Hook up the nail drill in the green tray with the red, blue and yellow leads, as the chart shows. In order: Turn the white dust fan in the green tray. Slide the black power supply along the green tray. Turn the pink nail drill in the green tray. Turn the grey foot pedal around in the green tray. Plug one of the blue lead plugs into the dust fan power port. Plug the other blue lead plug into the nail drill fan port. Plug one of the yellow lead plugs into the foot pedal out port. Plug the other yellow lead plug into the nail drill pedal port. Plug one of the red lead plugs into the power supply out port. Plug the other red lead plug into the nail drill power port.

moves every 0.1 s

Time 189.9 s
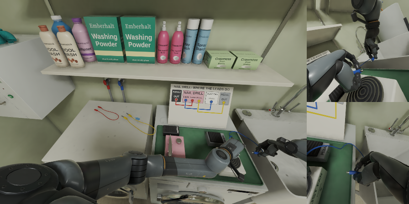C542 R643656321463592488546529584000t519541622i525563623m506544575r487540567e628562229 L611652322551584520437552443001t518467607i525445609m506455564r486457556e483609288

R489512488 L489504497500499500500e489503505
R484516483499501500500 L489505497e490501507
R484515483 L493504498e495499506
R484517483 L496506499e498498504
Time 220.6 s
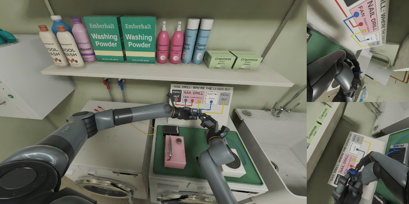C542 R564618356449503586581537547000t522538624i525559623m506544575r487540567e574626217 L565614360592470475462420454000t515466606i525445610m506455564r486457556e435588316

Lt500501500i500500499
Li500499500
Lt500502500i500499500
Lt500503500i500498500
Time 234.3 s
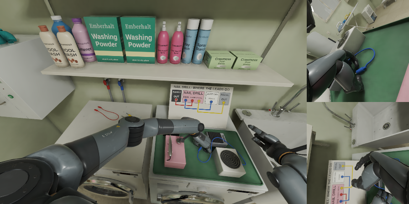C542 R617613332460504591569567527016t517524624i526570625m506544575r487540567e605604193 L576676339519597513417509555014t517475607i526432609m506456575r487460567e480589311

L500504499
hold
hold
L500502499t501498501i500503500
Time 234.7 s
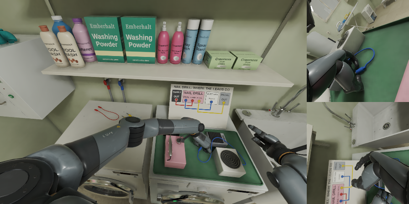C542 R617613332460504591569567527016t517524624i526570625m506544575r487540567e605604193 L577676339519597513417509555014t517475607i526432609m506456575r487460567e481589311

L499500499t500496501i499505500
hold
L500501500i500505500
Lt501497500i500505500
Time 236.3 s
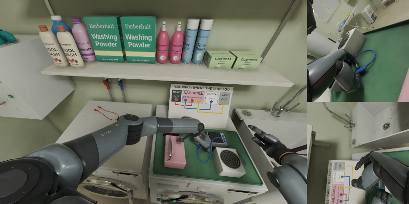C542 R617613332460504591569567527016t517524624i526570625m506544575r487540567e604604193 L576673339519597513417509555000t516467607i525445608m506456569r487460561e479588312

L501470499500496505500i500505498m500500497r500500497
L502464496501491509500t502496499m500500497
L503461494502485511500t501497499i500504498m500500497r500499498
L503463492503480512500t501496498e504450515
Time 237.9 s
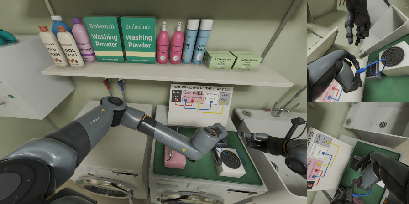C542 R601619326429543556563574524016t517524624i526570625m506544575r487540567e625573201 L578632331517591538415533458000t516467607i525446609m506455563r486457557e463576323

R482504496485486498500 L498496498503489478500e485533489
R483504496485486498500 L498499499503491477500e486531488
R485504497486486498500 L498501500502493476500
R486503498487487498500 L498502500502495477500
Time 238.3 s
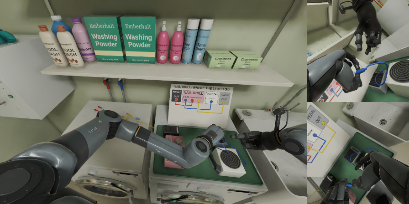C542 R594621323422555530561576520016t517524624i526570625m506544575r487540567e627571211 L578630330541580544437560451000t516467607i525446609m506455563r486457557e457589318

R489502498489489498500 L498503500501496480500
R491502498491492499500 L498503500501497484500e495516490
R495501499495495499500
R499500500498498500500 Lt502495499i499506497
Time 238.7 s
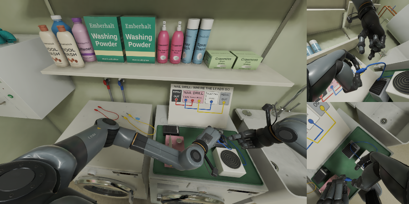C542 R591621322421559516561577518016t517524624i526570625m506544575r487540567e627572218 L578630330553571547450571450000t516467607i525446609m506455563r486457557e454595314

L500501500500500499500t502497499i500504497m500500501
Lm500500502r500500501
Lr500501502
R499500500 Li500504498m500500502
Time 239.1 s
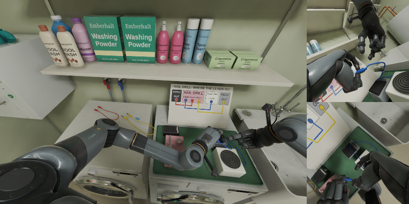C542 R591621322420558516560578518016t517524624i526570625m506544575r487540567e627572218 L578630330553570547451571450001t517468608i525446609m506455565r487458558e454596313

hold
hold
R493505500
R484511501501501500500
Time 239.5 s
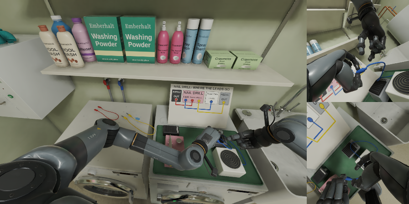C542 R589623322420558516560578518016t517524624i526570625m506544575r487540567e627573219 L578630330553570547451571450001t517468608i525446609m506455566r487458559e454596313

R479514502
R479514502
R483511502
R487509502
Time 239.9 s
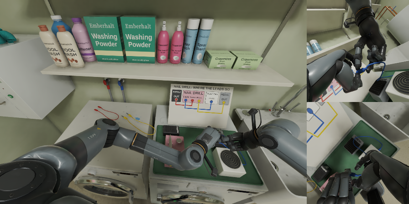C542 R581628323420558517561577518016t517524624i526570625m506544575r487540567e626578220 L578630330553570547451571450001t517468608i525446609m506455566r487458559e454596313

R493505501
hold
hold
hold
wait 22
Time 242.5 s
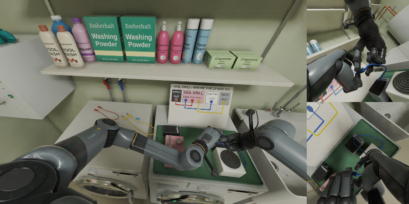C542 R580629323420558517561577518016t517524624i526570625m506544575r487541567e625579221 L578630330553570547451571450001t517468608i525446609m506455566r487458559e454596313

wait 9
Rt504505500i499495500
Rt504510500i499490497
Rt503511500i499490497
Rt502511500i499490497
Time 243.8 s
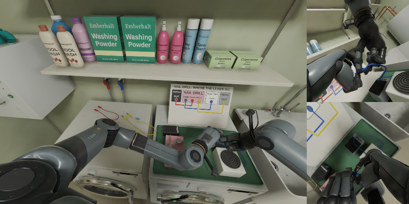C542 R580629323420558517561577518002t521533624i525560622m506544575r487541567e625579221 L578630330553570547451571450001t517468608i525446609m506455566r487458559e454596313

Rt501510499i499490496
Rt502513498i499490496
Rt502517495
Rt503519494
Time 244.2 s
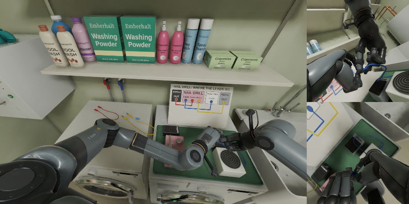C542 R580629323420558517560578518000t520536625i525559622m506544575r487541567e625579221 L578630330553570547451571450001t517468608i525446609m506455566r487458559e454596313

Rt503520494
Rt504520493
Rt505520493
hold
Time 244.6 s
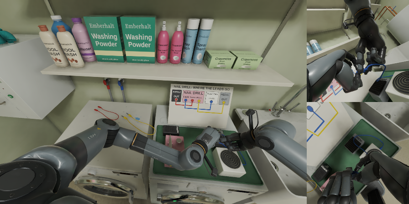C542 R580629323420558517560578518000t521539624i525561622m506544575r487541567e625579221 L578630330553570547451571450001t517468608i525446609m506455566r487458559e454596313

hold
Lt501497499i500503498
Lt500499500i500501500
Lt500501500i500499500
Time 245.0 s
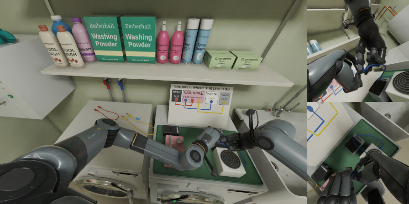C542 R580629323420558517560577518000t521539624i525562623m506544575r487541567e625579221 L578630330553570547451571450001t517468608i525446610m506455566r487458559e454596313

Lt500502500i500498500
Lt500502500i500498500
Lt500503500i500495500m500500501r500500501
Lt500508500i501489500m500501504r500501504
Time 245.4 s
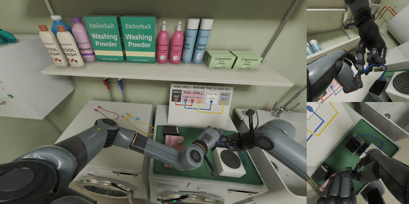C542 R580629323420558517561577518000t523540624i525563623m506544575r487541567e625579221 L578630330553570547451571450006t517471608i525442610m506455567r487458559e454596313

Lt500507501i501489500m500500505r500501505
Lt501503500m500500506r500501505
Lm500500505r500500504
Li500499499r500500503
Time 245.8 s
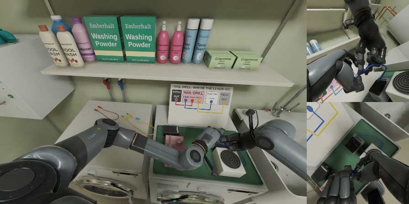C542 R580629323420558517561577518000t523540624i525563623m506544575r487541567e625579221 L578630330553570547451571450015t518476608i526432610m506456574r487460565e454596313

hold
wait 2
L499499500
L494493497
L486489495499500501500
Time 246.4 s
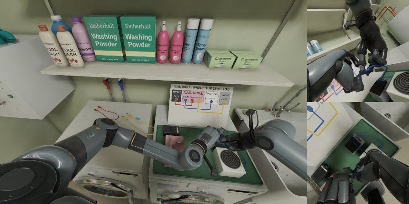C542 R580629323420558517560578518000t523540624i525563623m506544575r487541567e625579221 L576628329553570547451571450015t518475608i526432609m506456574r487460566e453596314

L476497496496502502500
R499500500501499500500 L467510499493504503500e465491503
R497504499503494496500 L460523502490506504500e459489501
R495509498505488492500 L458531504489506504500e458490498
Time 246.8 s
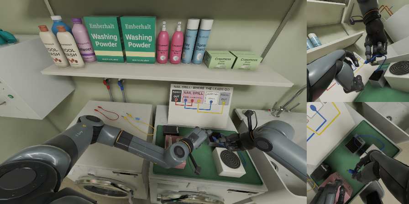C542 R579631322422561514562575524000t523540624i525563623m506544575r487541567e625579221 L562635329552578535444562446015t518475608i526432609m506456575r487460566e439592315

R494512496507483488500 L458534505490506504500e461491495
R493514495509480486500 L461532505490506504500e465490494
R493516494511479486500 L468526504491505504500
R492517493512479487500 L477519503492504504500
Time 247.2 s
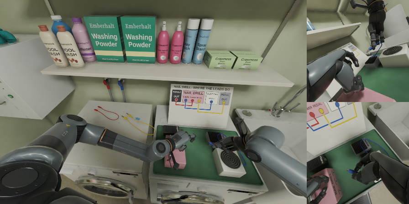C542 R577637320433574502563556553000t523540624i525563623m506544575r487541567e625580220 L547647330550584520436551442015t518475608i526432609m506456575r487460566e425589312

R492517493513479488500 L488510502
R493517493514479489500
R493517493516478491500
R493517492516478492500
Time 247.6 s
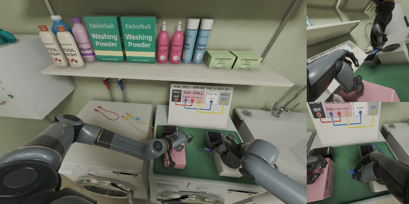C542 R574645317445583499548533581000t523540624i525563623m506544575r487541567e624581215 L545649330549585517435549442015t518475608i526432609m506456575r487460566e422588311

R493517492516479493500
R493516493517480495500
R494515493514483497500
R496511495511487498500
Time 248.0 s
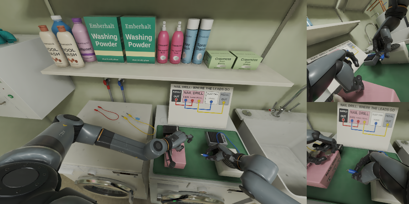C542 R571651314450587504525510596000t523540624i525563623m506544575r487541567e623583209 L545649330549585518435549442015t518475608i526432609m506456575r487460566e422588311

R498506497506493499500 L500500500
hold
R500500500500500500500
hold
R499502500500500500500 L499501499
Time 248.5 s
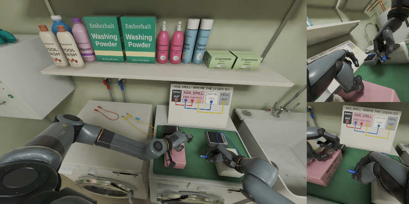C542 R571652314451587505521507598000t523540624i525563623m506544575r487541567e623583208 L545649330549585518435549442015t518475608i526432609m506456575r487460566e422588311

R494511499501499500500 L499505498
R488522498501497500500 L498509497
R483530497501497500500e489522503 L499510498
R481533496502497500500 L499509499
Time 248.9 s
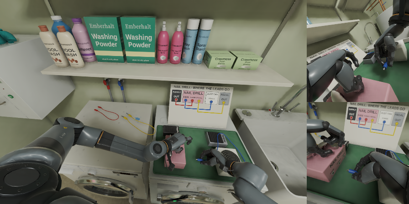C542 R565663313450587504517505598000t523540624i525563623m506544575r487541567e620589209 L544653329549585518435549442015t518475608i526432609m506456575r487460566e422590310

R483529497 L500508500
R487521499501498500500 L500508500
R493511500500499500500 L500508500t499500500
Lt499501500
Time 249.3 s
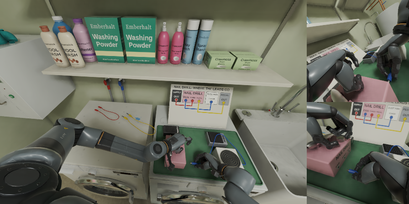C542 R561670313450587504515504599000t523540624i525563623m506544575r487541567e616597210 L544653330549586517435549442012t518473607i526432609m506456575r487460566e423591310

R501501502 L501508501t499502501
Lt499503501
Lt499504501
Lt499504501
R502501502 Lt499505501
R502501503 Lt499505502
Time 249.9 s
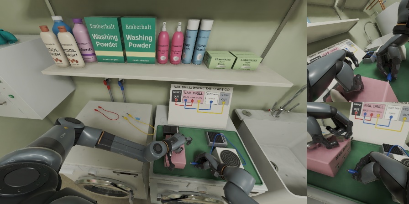C542 R561670313450587504515504599000t523540624i525563623m506544575r487541567e615597210 L544653330548586517435548441012t518473607i526432609m506456575r487460566e423590311

hold
Lt499505502
hold
Lt499505501
R497500501499501500500 Lt499506501
R487500502498502499500 L502510501
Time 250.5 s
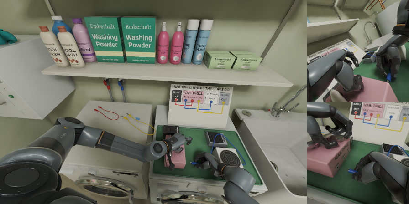C542 R561670313450587504516504599000t523540624i525563623m506544575r487541567e615598210 L544653330548586517435548441013t517474607i526432609m506456575r487460566e423590311

R482500502498502498500
R483499503 L502511500
R489500503
R494501502500500500500 Lt500506501
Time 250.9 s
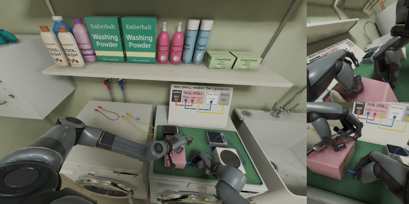C542 R554670314452588504518506598000t523540624i525563623m506544575r487541567e612602210 L545653330548586517434548441014t517475607i526432609m506456575r487460566e424590311

R497501502
R498501502
R498501502
R498501501
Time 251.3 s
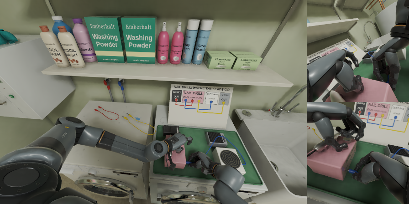C542 R553670314452588504518505598000t523540624i525563623m506544575r487541567e611604210 L545653330547586517434547442014t517475607i526432609m506456575r487460566e423590311

R498500501 Lt501505501
hold
hold
R499501502 Lt501505500
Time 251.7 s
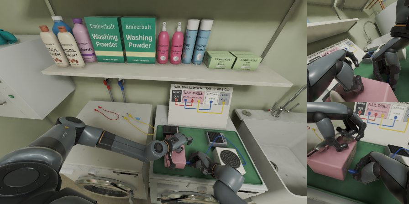C542 R552670314453588504518505598000t523540624i525563623m506544575r487541567e610604210 L545653330547587517434547442014t517475607i526432609m506456575r487460566e423590311

hold
Lt502504499
R497501503 Lt502505500
R496501503500501500500
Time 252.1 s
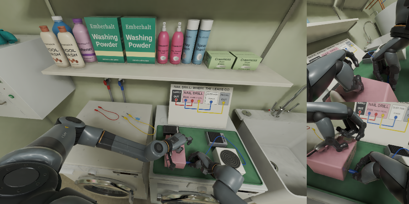C542 R552670314453588504518505598000t522540624i525563623m506544575r487541567e610604210 L545653330547587517434547442014t517475605i526432609m506456575r487460566e423590311

R495501502500502500500 L501511500t501506501
R495501502 Lt501507501
R495501504500496501500
R494501504 Lt501507501
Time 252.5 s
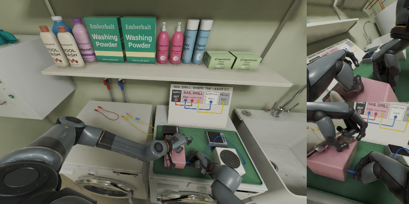C542 R551670314453588504518505598000t521540624i525563623m506544575r487541567e609605211 L545653330547587517434547442015t517475605i526432609m506456575r487460566e423590311

R494501502500502500500 Lt501508501
R493501500500504500500
R493500502500498501500 Lt501508501
R493500504500495501500
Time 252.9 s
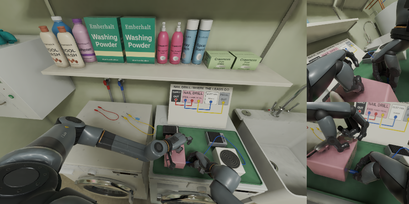C542 R550670315453588504519505598000t521541624i525563623m506544575r487541567e608606211 L545653330547587517434547442016t517476605i526432609m506456575r487460566e423590312

R496500503500498500500
R496500501500501500500
hold
R496500502500501501500
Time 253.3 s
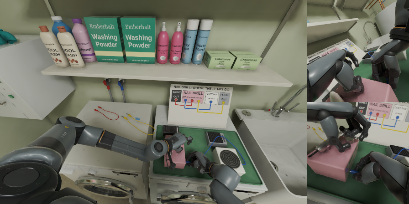C542 R550670314453588504518505598000t521541624i525563623m506544575r487541567e608606211 L545653330547587517434547442016t517477606i526432609m506456575r487460566e423590311

R496500502500500501500
hold
hold
hold
hold
hold
hold
Lt502507500
hold
hold
hold
hold
hold
hold
Lt501508500
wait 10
Lt500507500
hold
hold
R496499501
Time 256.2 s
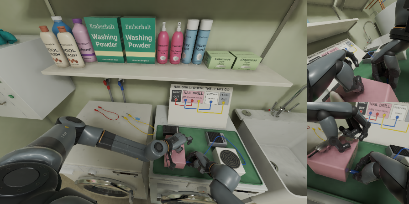C542 R550670314453588504518505598000t520541624i525563623m506544575r487541567e608606211 L545653330547587517434547442016t517477605i526432609m506456575r487460566e423590311

R496498501
R496498500
R496498500
R495499500500501501500
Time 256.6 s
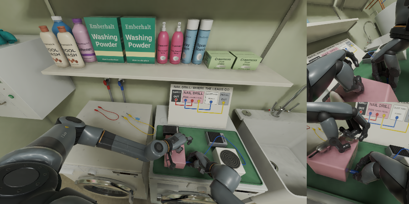C542 R550670314453588504519505598000t521541624i525563623m506544575r487541567e608606210 L545653330547587517434547442016t517477605i526432609m506456575r487460566e423590311

R494499501
R494499502500498501500
R494499503500496501500
R494500502500498501500
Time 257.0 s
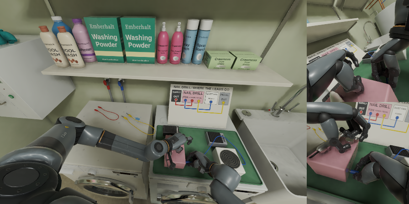C542 R550670314453588503518506598000t520541624i525563623m506544575r487541567e608605211 L545653330547587517434547442016t517477605i526432609m506456575r487460566e423590311

R494500501 Lt501507500
R494499500501501500500
hold
hold
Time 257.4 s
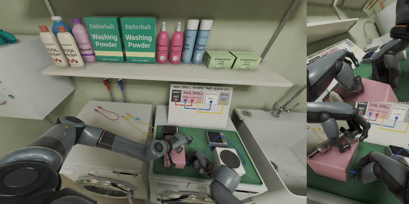C542 R550670314454588505519505598000t520541624i525563623m506544575r487541567e608606210 L545653330547587517434547442016t517477605i526432609m506456575r487460566e423590311

R494500502500499501500
hold
Lt502507500
hold
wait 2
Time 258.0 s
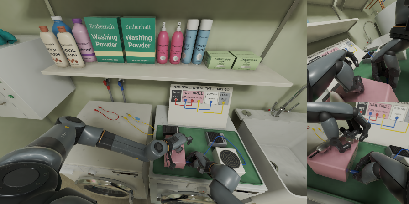C542 R550670314453588504519505598000t520541624i525563623m506544575r487541567e608606210 L545653330547587517434547442016t517477605i526432609m506456575r487460566e423590311

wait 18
Lt501507500
hold
hold
hold
R494499500
R494499499
hold
